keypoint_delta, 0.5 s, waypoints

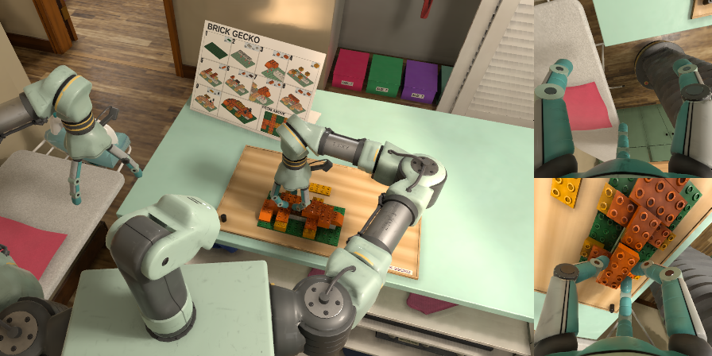R 78 892 681, 1 100 -4, -27 -4 -96, 27, tips 0 -30 147, 14 12 144, -11 12 143. L -370 735 635, 0 100 0, 100 0 7, 142, tips 0 82 147, 71 -41 147, -71 -41 147. Base. Camera 970, 1 76 65, 100 -2 0

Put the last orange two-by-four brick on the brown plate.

R504510499497500486505501515t500513495i496493497m503492497 L500500500 B500500500
